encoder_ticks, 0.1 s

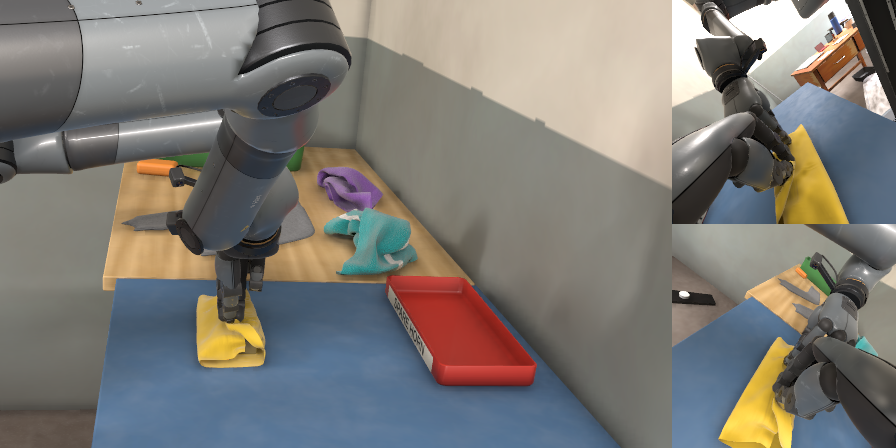R joints 103 20 -114 96 70 -14 41, 478 198 47, 0 1 -100, 25 97 1, 0, tips 17 46 121, 24 53 125, 6 49 123, -14 43 56. L joints 20 51 -10 90 108 -95 -79, 495 269 48, -6 -28 -96, 17 94 -29, 0, tips 17 -48 121, 25 -60 127, 6 -39 118, -14 -43 57. Torso joints 623. Camera 183 -753 494, 39 87 -30, 92 -38 10
3216,2274,752,3140,2845,1890,2511,0,17,46,121,24,53,125,6,49,123,-14,43,56,2278,2627,1930,3073,3272,966,1148,0,17,-48,121,25,-60,127,6,-39,118,-14,-43,57,623

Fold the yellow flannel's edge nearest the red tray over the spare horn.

3211,2276,754,3141,2839,1889,2512,0,21,71,107,22,33,116,6,37,116,-13,42,57,2279,2626,1929,3070,3272,965,1147,0,22,-74,106,23,-34,116,6,-36,116,-14,-43,57,624
